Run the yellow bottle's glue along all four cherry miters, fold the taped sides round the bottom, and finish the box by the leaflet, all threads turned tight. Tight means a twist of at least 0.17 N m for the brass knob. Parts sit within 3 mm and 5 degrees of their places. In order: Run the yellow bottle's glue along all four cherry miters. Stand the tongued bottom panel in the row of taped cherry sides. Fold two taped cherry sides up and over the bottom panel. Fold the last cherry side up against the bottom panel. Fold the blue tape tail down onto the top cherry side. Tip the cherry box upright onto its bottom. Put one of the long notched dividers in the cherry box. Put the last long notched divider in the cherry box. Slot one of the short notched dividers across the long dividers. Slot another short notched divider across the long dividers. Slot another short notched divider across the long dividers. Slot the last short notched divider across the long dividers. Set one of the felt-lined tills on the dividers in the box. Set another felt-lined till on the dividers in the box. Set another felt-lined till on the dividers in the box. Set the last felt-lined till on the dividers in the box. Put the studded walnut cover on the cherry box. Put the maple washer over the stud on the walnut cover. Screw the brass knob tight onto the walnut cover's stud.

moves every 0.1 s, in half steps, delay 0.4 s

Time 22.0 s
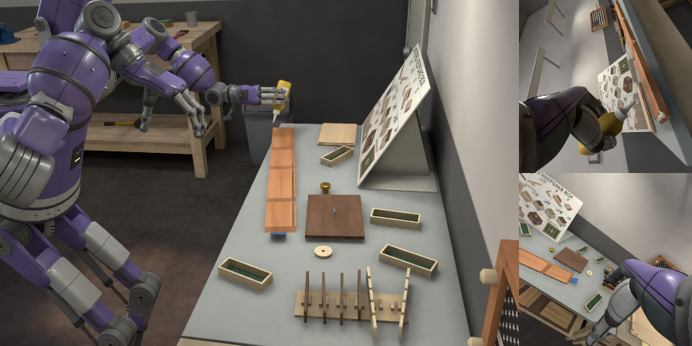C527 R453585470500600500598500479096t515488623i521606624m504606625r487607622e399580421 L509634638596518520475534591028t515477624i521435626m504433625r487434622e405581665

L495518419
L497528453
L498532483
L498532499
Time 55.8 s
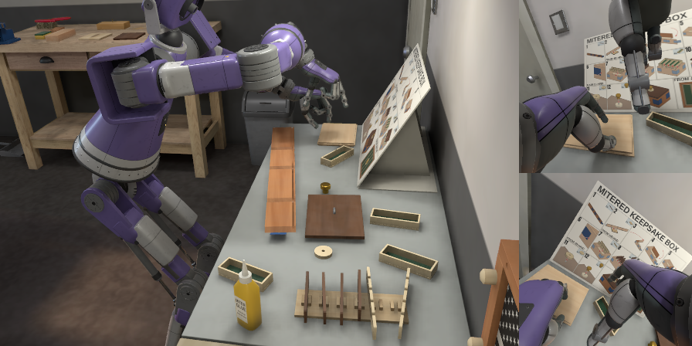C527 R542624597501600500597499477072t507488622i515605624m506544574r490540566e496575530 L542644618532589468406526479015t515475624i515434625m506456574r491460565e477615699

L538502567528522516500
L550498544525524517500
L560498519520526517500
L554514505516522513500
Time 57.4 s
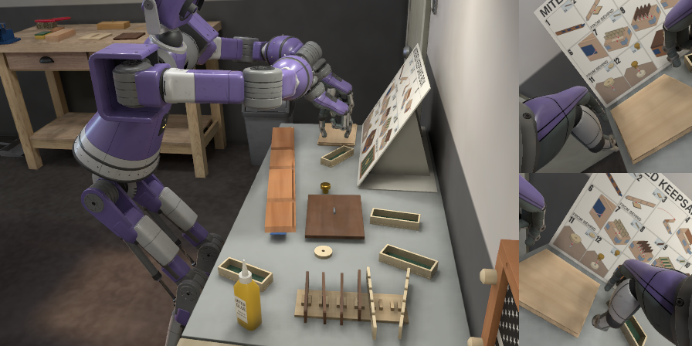C527 R549649597501600499598499478031t515515625i515578626m506544574r490540566e497588532 L560649642501600500402501522018t515476624i516430625m506456574r490460566e481605700

Rt500501500i500498500m500500501r500500499
R499510497t501514497i502489497m500500499r500500498 L501510498500498500500
R498526495500498500500t499495502i499509502m500500501r500500501 L499526497
R498534495i499506501 L499534497
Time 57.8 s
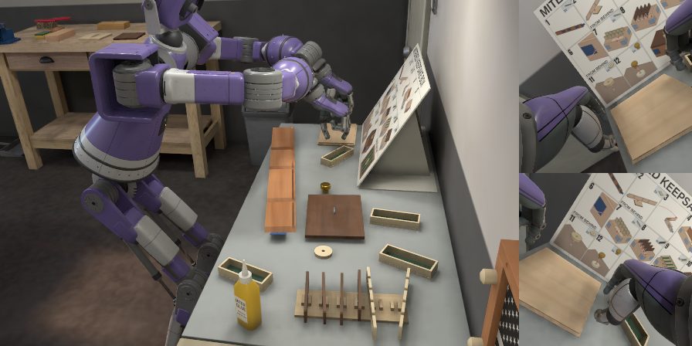C527 R549649597501600500598499478020t515522624i515570625m507544574r490540566e496589532 L559649642501600500402501522018t515476624i516430625m506456574r490460566e481605700

R499530497 L499530497
R501520503 L499520497
R500510504 L499512497
R500504504 L498506495
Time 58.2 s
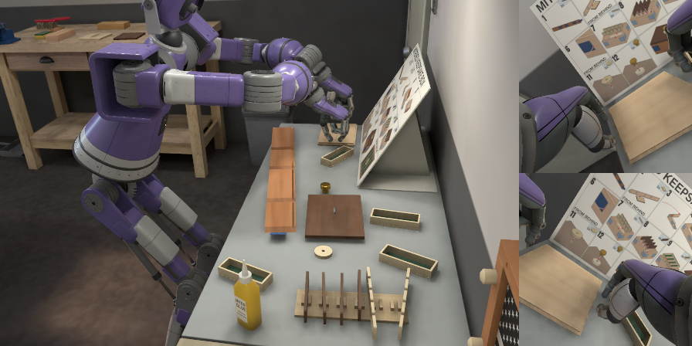C527 R549653596501600500598499479012t515528624i516566625m507544574r490540566e496591532 L559653641501600500402501521018t515476624i516430625m506456574r490460566e481607700

R501502507 L497502492
R490502506500506500500 L493502487500506500500
R470502502500516500500 L488502485500516500500t501496500i500503500
R453502500501524498500t502499500e501498503 L483502480500522500500t502491499i501508499m500500497r500500498
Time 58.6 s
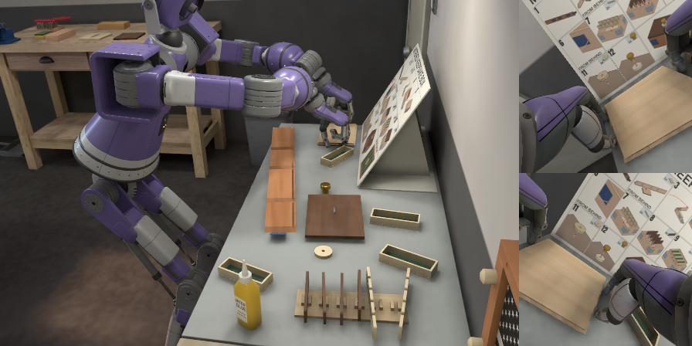C527 R549656596501600500598499479017t515524625i515569625m507544574r490540566e496593532 L559656641501600500402501521018t515476624i516430625m506456574r490460566e481608700

R446502499500526500500 L481502479499526502500t502487497i501512497r500500497e497490505
R446502499500524500500t503498500 L481502479499526502500t502491498m500500497
R447502502500524500500 L482502477497526501500t501498499i501505499m500500497r500500497
R461500498500520500500t504499500 L487502486498520499500t500504501i500499501m500500497r500500497
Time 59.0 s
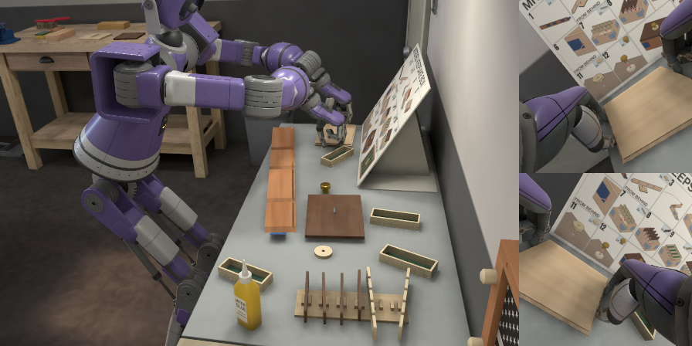C527 R545656596501600500596499472016t513525624i515569625m507544574r490540566e496594533 L558656639502600500404501528016t514474624i515430625m506456574r490460566e481608700

R476500494t505499500 L496500500t500506502i500497502m500500497
R491488491i500501501 L504488506499504502500t501506502i500496501r500499498
R496470491t503500500i500501500 L505470507
R496450494t499500500 L504450506t500505501i499495501m500500504r500500506
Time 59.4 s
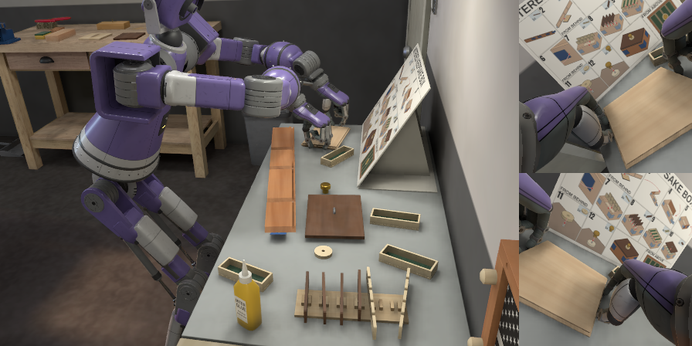C527 R534656596502600499589498454017t513524624i515569625m507544574r490540566e496594534 L554656635502600499411502545004t515466622i516438624m507456569r490460562e480606701

R496438495 L502438505r500501506
R497448496t498501500 L502448505
R499476497 L501476503t500502500i500499500m500500502
Lm500500502
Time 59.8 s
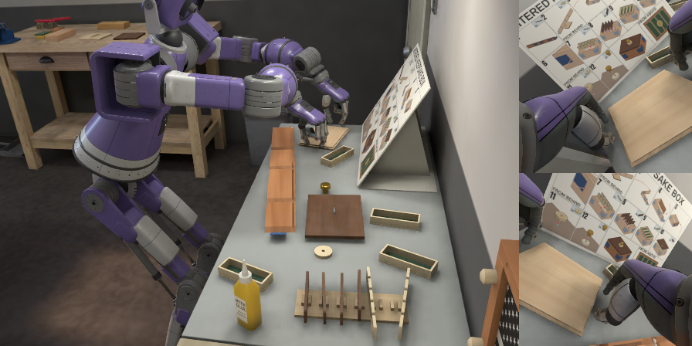C527 R532650594502600499588498453018t517524624i515570625m507544574r490540566e496592532 L555651636501600499412501547012t515472624i516434625m507457568r490459561e480604701

Lm500500502
Lm500500502
Lt500502500i500498500
Lt500510502i499488502
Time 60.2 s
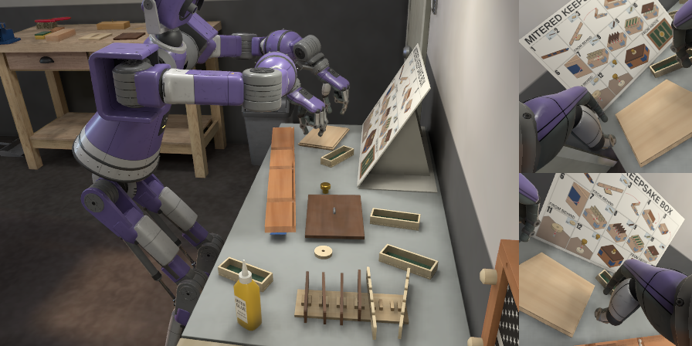C527 R532644593502600499588498453018t516524624i515570625m507544574r490540566e496589531 L555644637501600499412501547016t515475624i515431626m507457572r490460566e480602702

Lt500519502i499479501
Lt500530500i500470499
Lt501525498
Lt500517497i501486497
Lt500509498i501494498
hold
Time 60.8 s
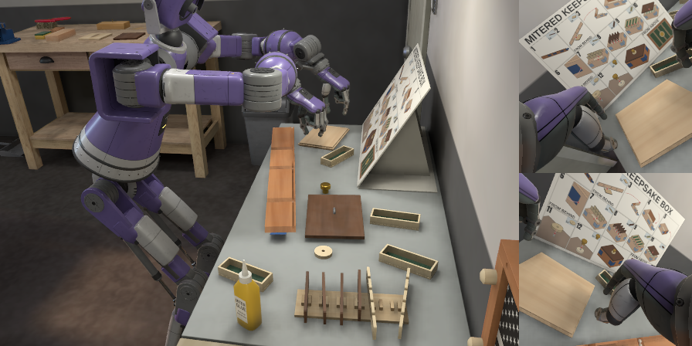C527 R532644593502600499588498453017t516525624i515570625m507544574r490540566e496589531 L555644637501600499412501547031t515484626i514420627m507457574r490460566e481602702

hold
hold
Rt509504501i500507501m499499504
Rt535521495i501530498m499504523r500499513
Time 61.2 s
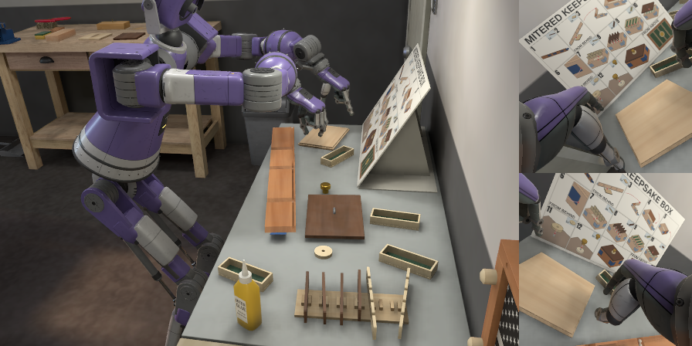C527 R532644593502600499588498453017t516525624i515570625m507544574r490540566e496589531 L555644637501600499412501547067t515510624i515399625m507457574r490460566e481602702

Rt550540481i503553488m496541550r498517543
Rt542556464i507558478m497595535r494566551
Rt509561455i508541478m497599509r493599522
Rt491545464i508520485m503567484r495585494
Rt492522481i505508493
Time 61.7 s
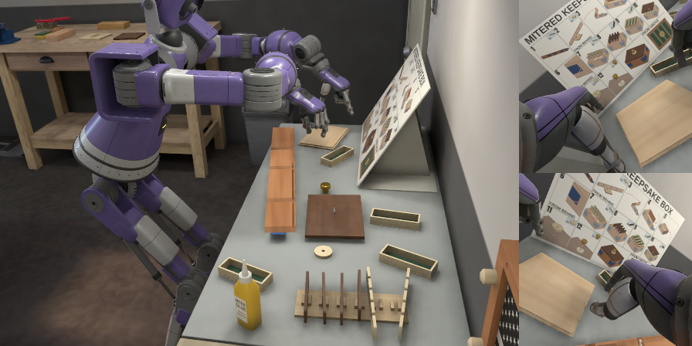C527 R532644593502600499588498453017t537534624i515587626m507544588r490539573e496589531 L555644637501600499412501547070t515512623i516398625m507457574r490460566e481602702

Rt495507494i504502498r500514489
Rt496495508i503492508m501464517r501487509
Rt490487516i503483514m501411504r504433516
Rt481480518i502478516m501398462r507399484
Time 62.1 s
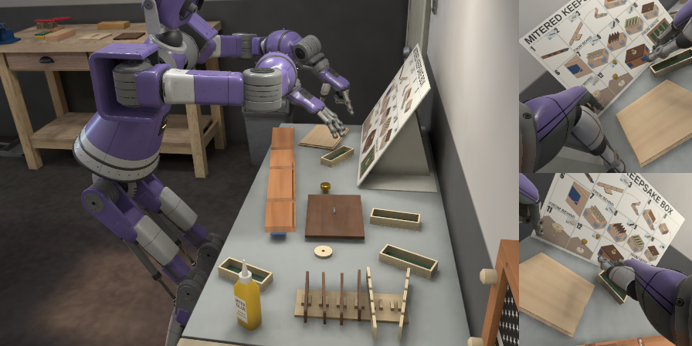C527 R532644593502600499588498453027t561599577i524638603m503645610r483635607e496589531 L555644637501600499412501547070t515512623i516398625m507457574r490460566e481602702

Rt478482512i501479512m501430442r506415449
Rt483488507i500485507r504461440
Rt492496501m500498484
Rt498498500m500500493
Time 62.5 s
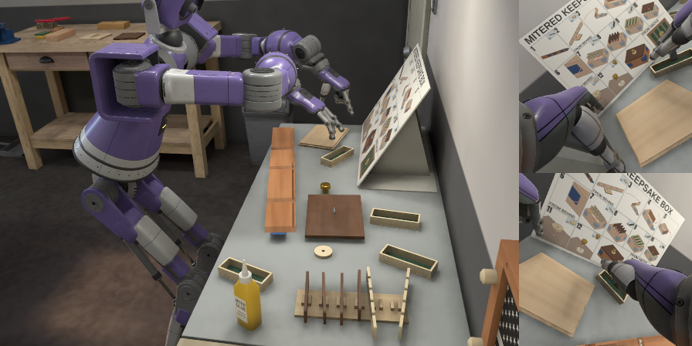C527 R532644593502600499588498453000t553594586i528628611m505584625r485600621e496589531 L555644637501600499412501547070t515512623i516398625m507457574r490460566e481602702

Rt500498500m500501495
Rt500498500
R504500500500490500500t500498500e499490488
R513502500501474498500t499499500e497488476 Lt500497501i499501500
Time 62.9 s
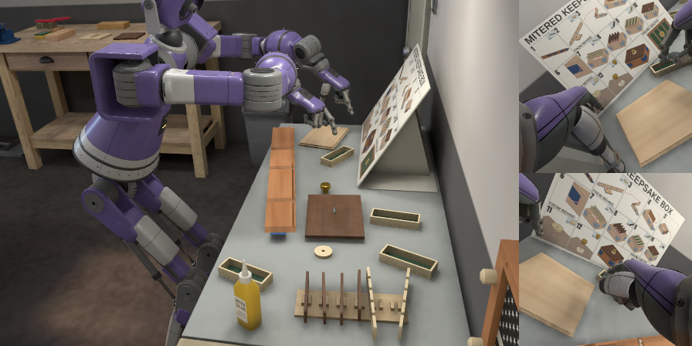C527 R532644593502600499588498453000t533580595i529610621m505539568r490537560e496589531 L555644637501600499412501547070t515512623i516398625m507457574r490460566e481602702

R519504498502464496500e493492465 L478504486497498492500t500490501i499506500
R521504499503462495500t499500500e491496464 L441510465491498478500t500485501i500511500
R519504498503460495500 L413520451484498469500t500487499
R518502500502460496500 L406522447481498468500t500490494
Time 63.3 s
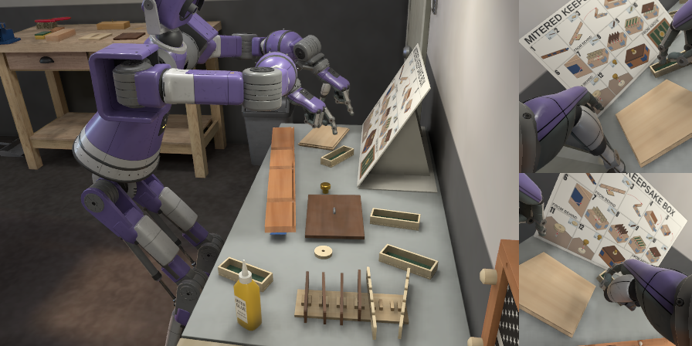C527 R533644594502600499591498458000t534578594i529610621m506540564r490537559e496588531 L555644637501600499412501547070t515512623i516398625m507457574r490460566e481602702

R519502498502462496500 L425530457484498474500t500490488i500506491
R521504499502462496500 L456540473490500484500t500489484i500511483
R521506499503462495500 L481536488t501490487i501511483
R521504499503462495500e489498469 L495518497t501488492i501509489
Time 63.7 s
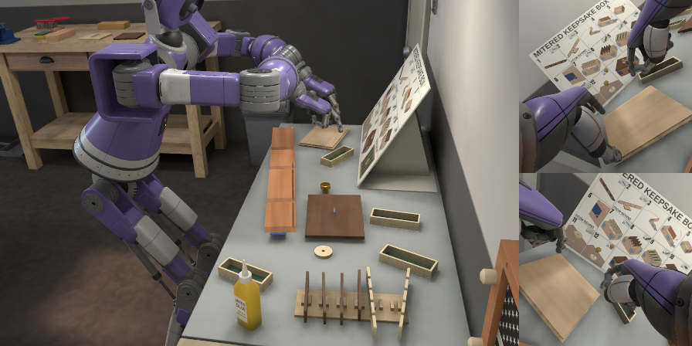C527 R537645594505600502599496485000t533578595i529610621m506540564r490537559e495587524 L543647629517598492413519545048t515497624i515410626m507457574r490460566e473600706

R521504499502460496500e490494475 L500504500t501490497i501510497
R521502499502460496500e489496474 Lt500499499i500502499
R521502499505462496500e490500477 Lt500499499i501503499m500500498r500500498
R521504499505462496500 Lt500501500i500503500m499500500r500500501
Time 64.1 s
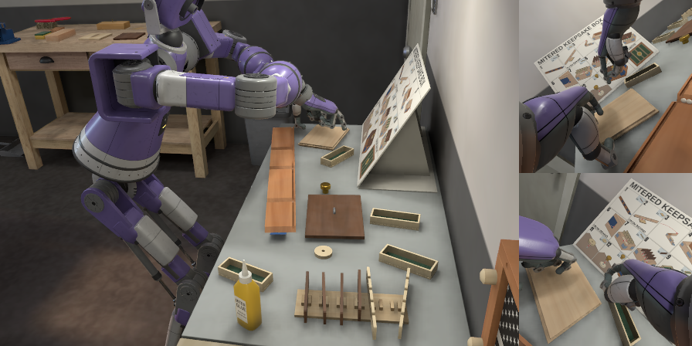C527 R541646594507600504599493513000t533578595i529610621m506540564r490537559e493588517 L535653624527595486415531543029t516484608i516422609m507457574r490460566e468602708

R520506497502462496500 Lt500498500r500500501
R521504499502460496500 Lt500497501r500500501
R521504499502460496500 Lt500498500i500501500
R521504499502460496500 Lt501495499i501504499m501500498r500500498
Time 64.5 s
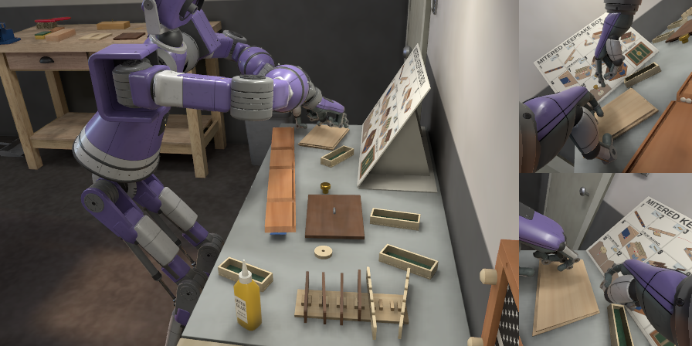C527 R545646594507599508591490540000t533578595i529610621m506540564r490537559e491587512 L535654624527595486415530543021t516478606i517428607m507457573r490460565e468602708

R521504499502460496500 Lt500501500i500501500m500500501r499500500
R521504499503460495500 Lt500499499i500503499m500499500r500500499
R521504499501460494500 Lt500500501i499499501m500500501r500500501
R521504498501460494500
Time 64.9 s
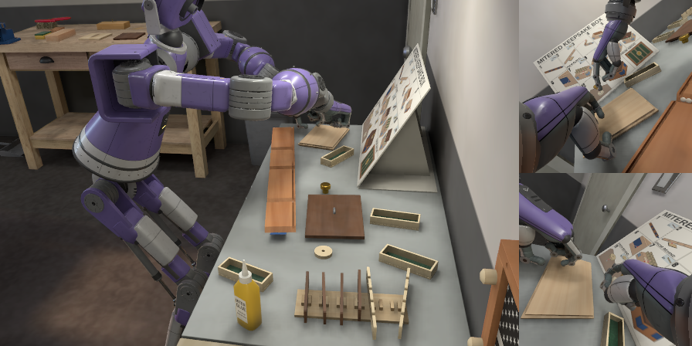C527 R550647594507599511576487564000t533578595i529610621m506540564r490537559e490586510 L535653624527595486415530543017t517476606i517431608m506457574r490460566e468603708

R521506499502460496500 Li500499501m500500501
R521508499502462496500
R515520501502466496500
R513538500500472496500
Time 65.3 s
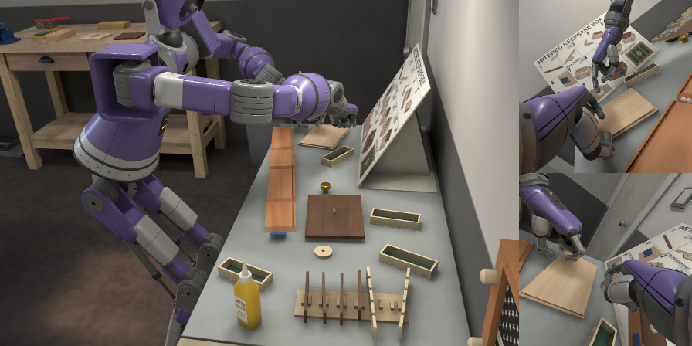C527 R554648594507599514554484583000t533578595i529610621m506540564r490537559e490589512 L535653624527595486415530543014t517474606i517433607m506457574r490460566e468603708

R507536499499484497500
R503520499
hold
hold
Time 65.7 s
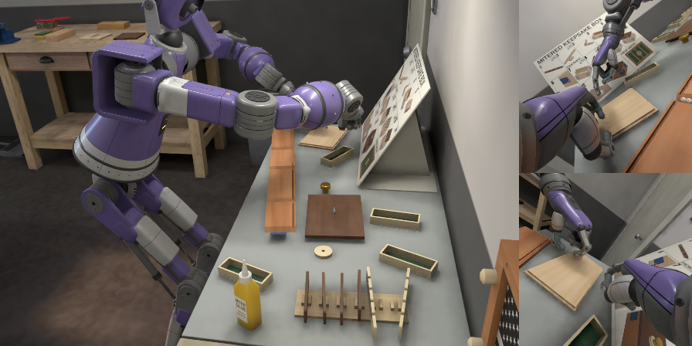C527 R558651594504598517531482593000t533578595i529610621m506540564r490537559e492599518 L535653624527595486415530543014t517474607i517432608m506457574r490460566e468603708

R500502500 L500502500
R501514503 L500512500
R500526504 L499524502498498499500
R498526504 L499526502
R498518504501500498500e499504502 L500522500
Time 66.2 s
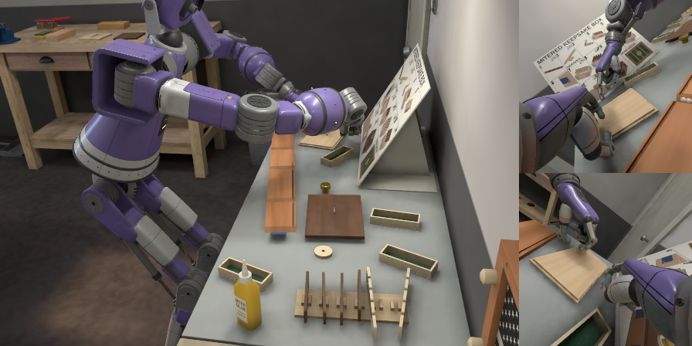C527 R558655594504598517526482595000t533578595i529610621m506540564r490537559e492603522 L535653624527595486415530543014t517474607i517432608m506457574r490460566e468603708

R497510501 L507512495
L513504493
R500502500 L512504495
Ri501499501 L505502498
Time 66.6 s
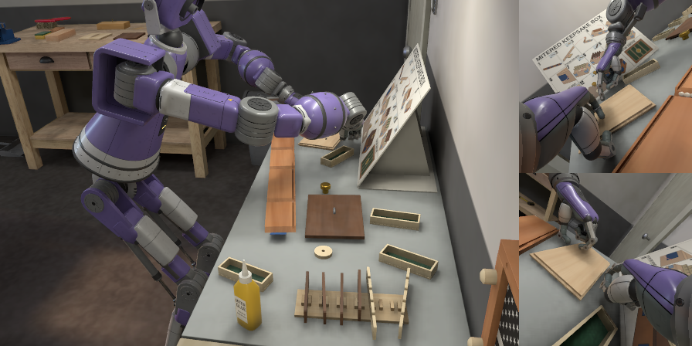C527 R558659595504598517526482595000t533578595i529610621m506540564r490537559e492605523 L535657624528595486415531542014t517474607i517432608m506457574r490460566e468604708

L503496499497500492500
L503488499494500486500
Ri502500500 L504478500496500494500t501500499
Ri502501500 L505470498501500503500t500499499
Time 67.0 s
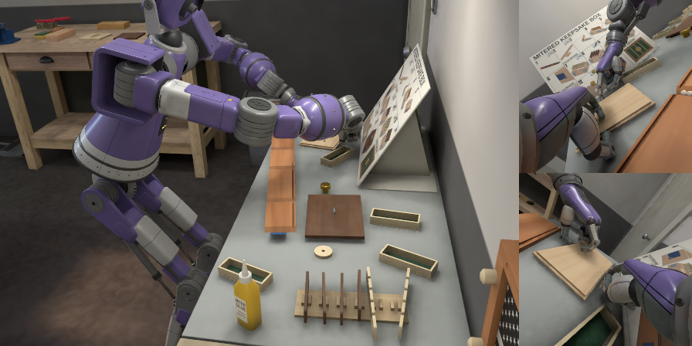C527 R558660595505598518526482595000t533578595i528610621m506540564r490537559e492605523 L536658623527595486415531542015t517474607i517432608m506457574r490460566e469607707

L509464496504500509500e517484498
Ri503501499 L513460493507500513500t500499499e527486491
Ri503502499 L518458491510500516500t500499499
L522460489511500522500
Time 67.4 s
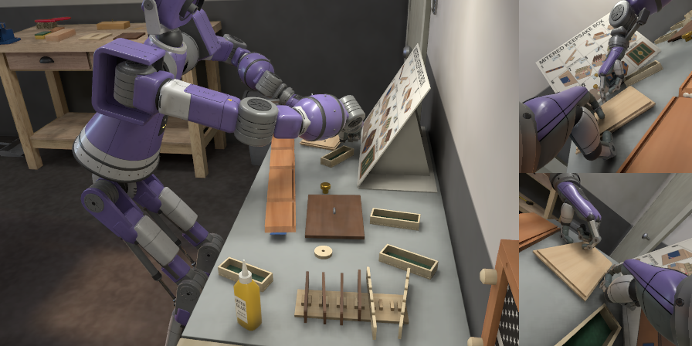C527 R558660595505598518527481595000t533578595i527609622m506540564r490537559e492605523 L537656623532593484416536541015t517475607i517432608m506457574r490460566e468606707

Ri504502499 L527462487513500527500
Ri504502499 L528464485516500531500t499499499
L529468483516500531500
Ri505503499 L532472482515502528500
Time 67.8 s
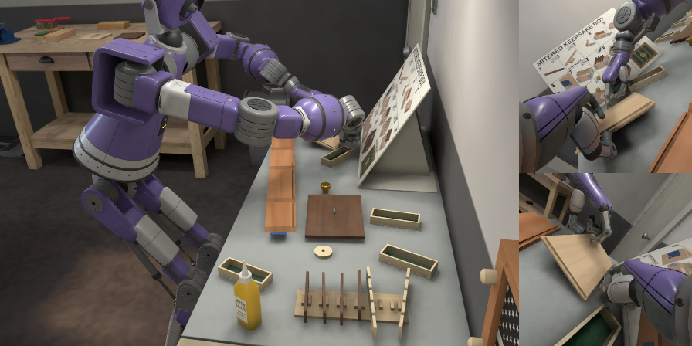C527 R558660595505598518527482595000t533578595i527609622m506540564r490537559e492605523 L539649622524596488413526543015t518475606i517432608m506457574r490460566e473603706

Ri505503498 L531478484515502528500
L531480484515500528500t500499500
L532484482516500531500
L534488482518500532500t500499501
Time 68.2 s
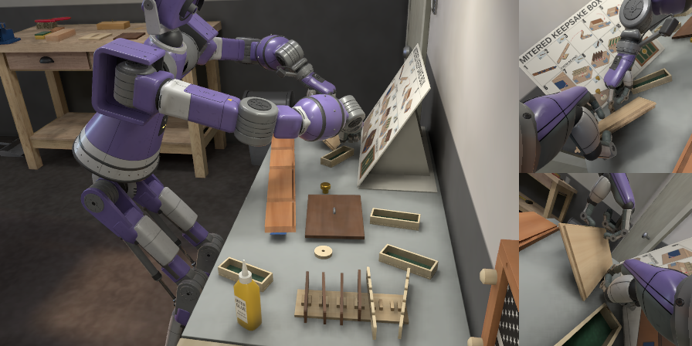C527 R558660594505598517527482595000t533578595i528609622m506540564r490537559e492605523 L543641620503600498410504544015t517474605i517432608m506457574r490460566e485606697

L534494482518500534500
R499498502 L532496482517500533500
R503494499i503502500 L529500483516502531500t500500502
R508486497i502501500 L531504484515502528500
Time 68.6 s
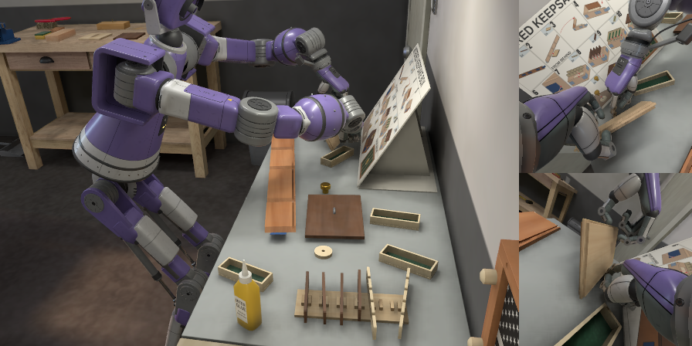C527 R558660594505598517527482595000t533578595i529609621m506540564r490537559e492605523 L549637617483598508412481543014t517474605i517432608m506457574r490460566e498606685

R513472496500498500500i501501500 L529506483516500526500
R515464492i499500500 L528508485516500526500
R519470489i498499500 L527510487514500525500
R523480487i497499500 L522508489511500522500
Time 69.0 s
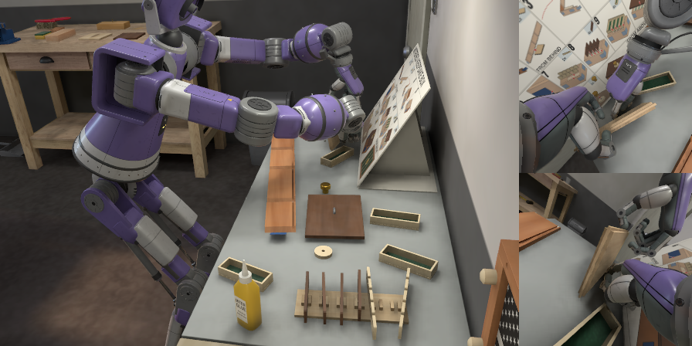C527 R559660594505598518527482595000t533578595i531611621m506540564r490537559e492605523 L556635613458589520421454540015t517474606i517432608m506457574r490460566e511601666

R524486488 L512502495508500511500
R523488490 L502494501
R514492494 L495490506498502495500e497494523
R505498498 L490490506493502487500t500502500i500498500e492500546
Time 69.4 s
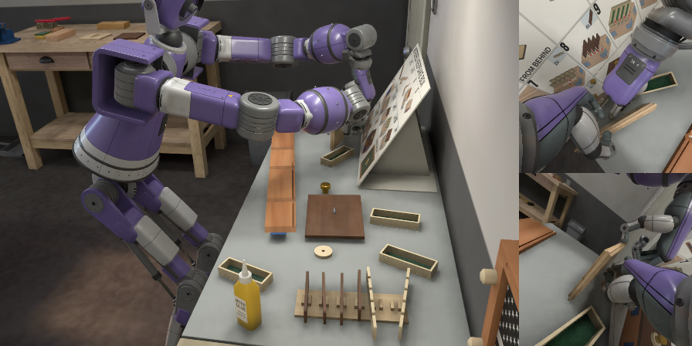C527 R561654593505598517526482595000t533578595i531611621m506540564r490537559e493602524 L560635611444578527430438535015t517474606i517432608m506457574r490460566e515597653

L487494507489500481500t500503499i500497499e488510559
L486500506487500477500e483518563
L488502505486500475500
L493502505485500472500
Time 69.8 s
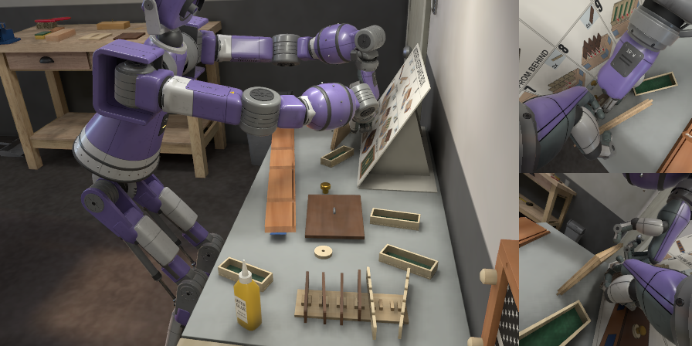C527 R566651591505598518526482595000t533578595i529610621m506540564r490537559e494601528 L561634611441575529433434533015t517474607i517432608m506457574r490460566e516595649

L495506504484498469500
L496508503483498467500
L495510502482500468500
L496508503482500468500
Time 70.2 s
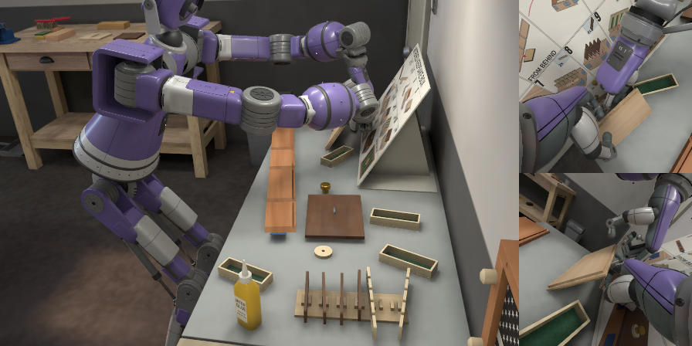C527 R566651591505598517526482595000t533578595i529610621m506540564r490537559e494601529 L559634611454586523423449539019t517477606i517429607m506457574r490460566e513598662

L497506501488500480500
hold
hold
Lt500498500i500502500
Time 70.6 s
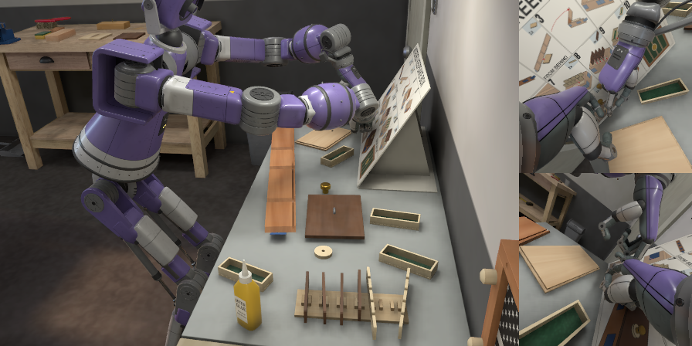C527 R566651591505598517526482595000t532578595i529610621m506540564r490537559e494601529 L559636612476596512414473543019t517477606i517429607m506457574r490460566e506603674

Lt500495500i500504500
hold
Li500504500
Li500504500
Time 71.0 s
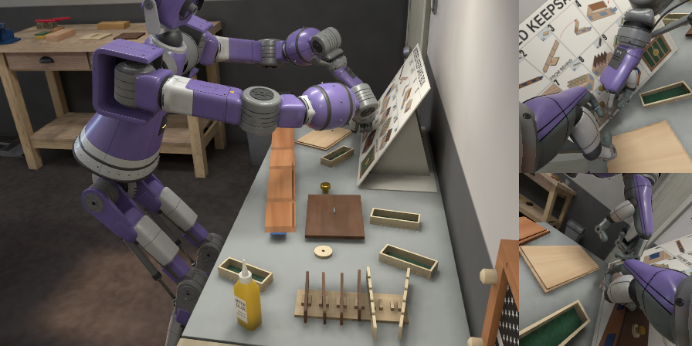C527 R566651591505598517526482595000t532578595i529610621m506540564r490537559e494601529 L559636612485599507412483544019t517477606i517429607m506457574r490460566e503604678

Lt500499500i500504500
Lt500498500i500504500
Lt500497500i500504500
Lt500497500i500505500
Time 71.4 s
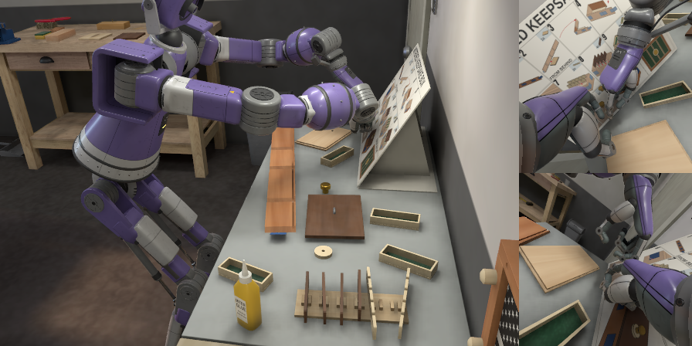C527 R566651591505598517526482595000t532578595i529610621m506540564r490537559e494601529 L559637612484599507412483544013t517472606i517433607m506457574r490460566e503604678

Lt500497500
Lt500497500i500505500
Lt500497500i500505500
Lt500497500
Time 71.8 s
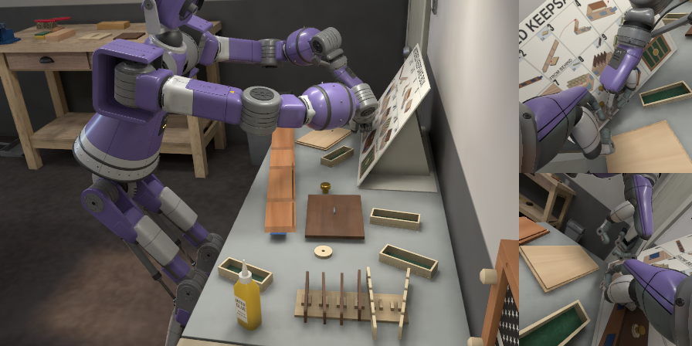C527 R566651591505598517526482595000t532578595i529610621m506540564r490537559e494601529 L559637612484599507412483544008t517470606i518437608m506457574r490460566e503604678

Lt501497500i501505500
Lt501497500i501505500
Lt500497500
Lt500497500
